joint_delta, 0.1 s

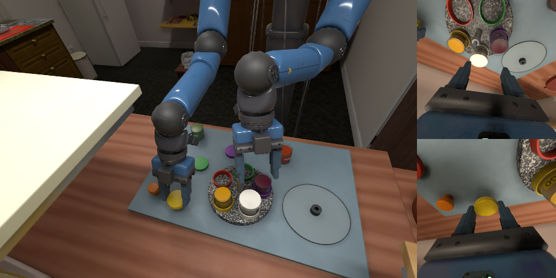R joints -2 33 61 -1 -74 2, 703 -201 58, 34 0 -94, 1 100 0, 50. L joints -27 34 75 -15 -95 48, 637 -3 144, 32 13 -94, -41 91 -1, 67. Torso joints 785. Base. Camera 920 16 553, -64 -29 -72, -31 94 -10

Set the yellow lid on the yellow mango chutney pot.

R472496566470434587490 L504435631523453393502 B500500500
